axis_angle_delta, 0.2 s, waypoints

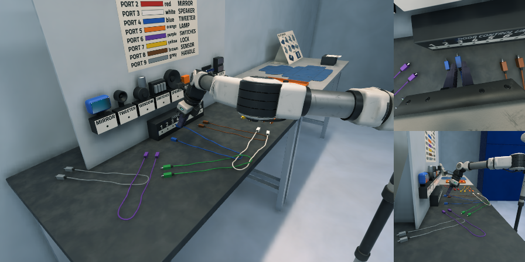R 905 -219 72, 44 -12 -89, -26 -96 0, 12. Base. Camera 572 601 497, 27 -84 -47, -96 -29 -4

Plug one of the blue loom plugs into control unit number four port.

position: -0.7 -0.9 1.7; rotation: 0.00 0.00 -1.00 2.0; gripper: 0.0
